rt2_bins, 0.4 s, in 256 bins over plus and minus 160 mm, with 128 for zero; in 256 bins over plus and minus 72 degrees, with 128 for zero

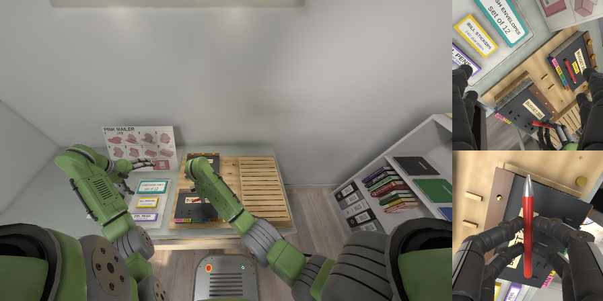R 407 97 148, 0 0 -100, -93 -36 0, 6, tips 19 -10 146, 18 12 146, -18 11 146, -18 -11 146. L 455 383 265, 30 -21 -93, 75 -54 37, 126, tips 18 74 147, 18 -74 147, -18 -74 147, -18 74 147. Base. Camera 109 1 866, 63 -1 -77, -1 -100 0

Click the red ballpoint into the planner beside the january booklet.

0 91 159 123 128 128 98 255 128 128 128 128 128 128 128 128 128 128 128 128 128 128 128 128 128 128 0 128 128 128 128 128 128 128 128 128 128 128 128 128 128 128
